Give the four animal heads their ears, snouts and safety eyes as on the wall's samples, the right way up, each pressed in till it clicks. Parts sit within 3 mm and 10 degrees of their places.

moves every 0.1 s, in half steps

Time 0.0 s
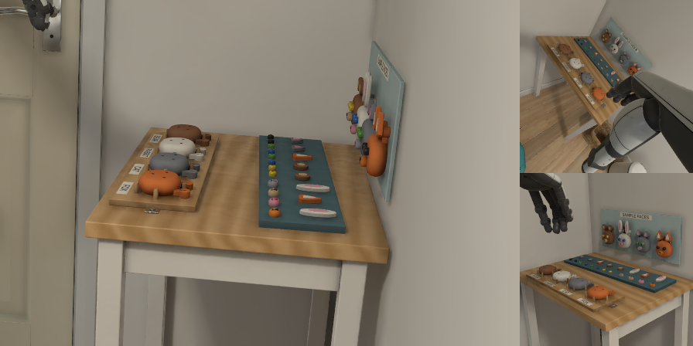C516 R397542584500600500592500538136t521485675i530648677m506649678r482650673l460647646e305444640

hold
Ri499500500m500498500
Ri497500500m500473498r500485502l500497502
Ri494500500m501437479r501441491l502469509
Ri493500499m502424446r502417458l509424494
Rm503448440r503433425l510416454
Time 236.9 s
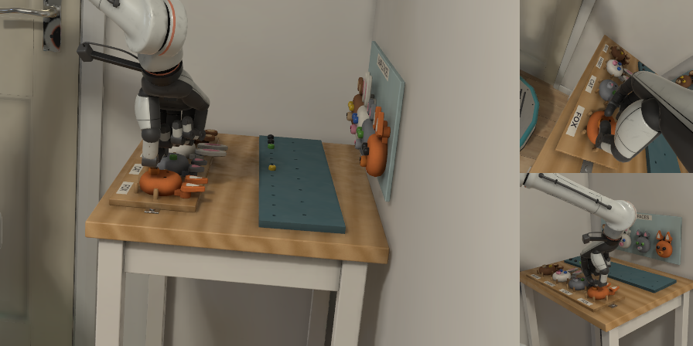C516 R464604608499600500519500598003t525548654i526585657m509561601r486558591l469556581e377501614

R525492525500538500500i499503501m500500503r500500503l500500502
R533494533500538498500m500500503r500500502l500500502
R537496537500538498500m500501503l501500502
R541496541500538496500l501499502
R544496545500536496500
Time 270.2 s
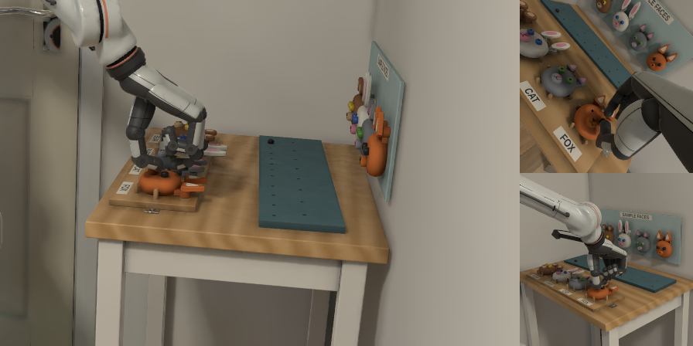C516 R468605602500600499594501534000t524552655i526582657m509562605r486557594l470555585e353498625

Rt501504500i501495500
R500502498t500503500i500495500
R500510498t500504500i500495500
R500516500t500504500
R498522500t501504497i501495497l500500499
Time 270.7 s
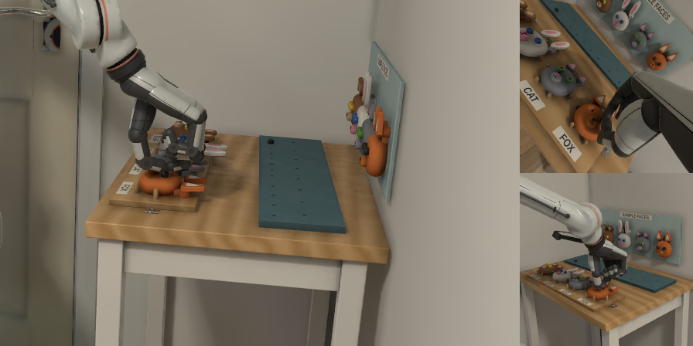C516 R469605602500600500594500533000t524557655i526576657m509562605r486557594l470555585e354498624

R496530500500500500500t502515492i503484491m500500496r500501497l500501497
R496534500t504524485i505476484r500500496l501500496
R494532502t504526485i505474483m500500495r500500496l501501496
Rm500500495r500500496l501501496
Ri505475485r500500496l501501497
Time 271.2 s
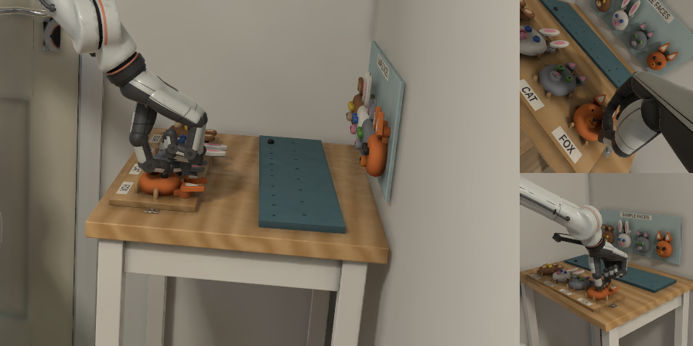C516 R469607602501600500594499533000t524560651i527574653m509562599r486557588l470557580e355498624

Rm500500496r500501496l501501497
Rt500495504i499502504m500500508r500500507l500498506
Rt500498504i499500504l500498507
R494518500t500489504i498510503
R492496500t501487504i498513503
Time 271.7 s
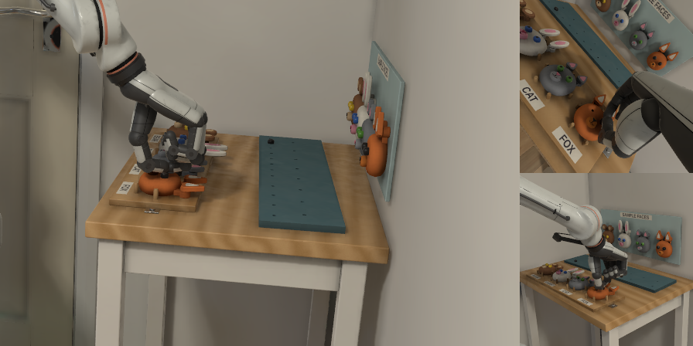C516 R469607602500600500594500533000t524557652i527575654m509562605r486557594l470555584e355498624

R498484508500502500500i498514503
R507478522502508500500t500492502i499506501
R517482541502510500500t500498500i500501500
R526490561502512500500i500499500
R535496579502512500500t500501500i500499500
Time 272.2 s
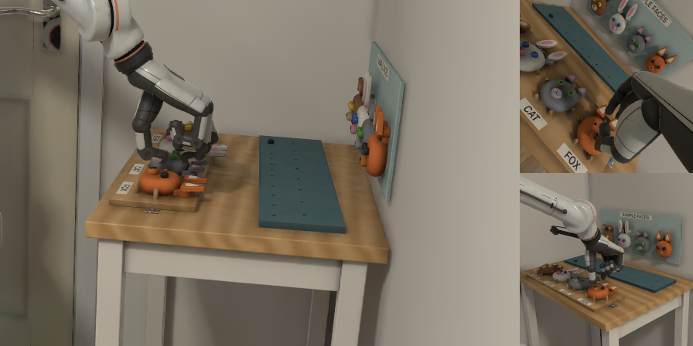C516 R472603610499600501596500526008t525546654i525588656m509562605r486557594l470555585e351498625

R539496591502510498500i500499500
R539498593502510498500
R539498593502512498500
R539500595502512498500
R541498597502512498500
